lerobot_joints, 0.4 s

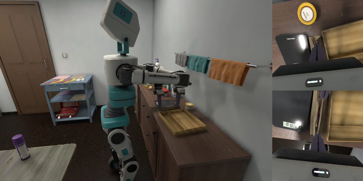R joints 84 14 -102 109 -106 81 -75, 367 -8 67, 10 -2 -99, -14 -99 1, 2. L joints 78 -2 -88 56 -102 86 50, 527 -30 69, -1 1 -100, -13 -99 -1, 2. Torso joints 395. Base. Camera -86 -929 588, 24 91 -35, 97 -26 -2
{"right_j1.pos": 83.9, "right_j2.pos": 14.1, "right_j3.pos": -101.7, "right_j4.pos": 108.8, "right_j5.pos": -105.8, "right_j6.pos": 81.4, "right_j7.pos": -75.0, "right_grip.pos": 1, "left_j1.pos": 77.9, "left_j2.pos": -1.9, "left_j3.pos": -87.6, "left_j4.pos": 55.8, "left_j5.pos": -101.5, "left_j6.pos": 85.9, "left_j7.pos": 50.3, "left_grip.pos": 2, "t1.pos": 394.6, "forward.pos": 0.0, "left.pos": 0.0, "turn_left.pos": 0.0}

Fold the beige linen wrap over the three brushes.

{"right_j1.pos": 82.9, "right_j2.pos": 9.8, "right_j3.pos": -101.6, "right_j4.pos": 104.4, "right_j5.pos": -105.7, "right_j6.pos": 81.2, "right_j7.pos": -75.1, "right_grip.pos": 1, "left_j1.pos": 77.5, "left_j2.pos": 1.8, "left_j3.pos": -87.8, "left_j4.pos": 58.8, "left_j5.pos": -101.7, "left_j6.pos": 85.4, "left_j7.pos": 49.8, "left_grip.pos": 3, "t1.pos": 394.6, "forward.pos": 0.0, "left.pos": -0.1, "turn_left.pos": 0.0}
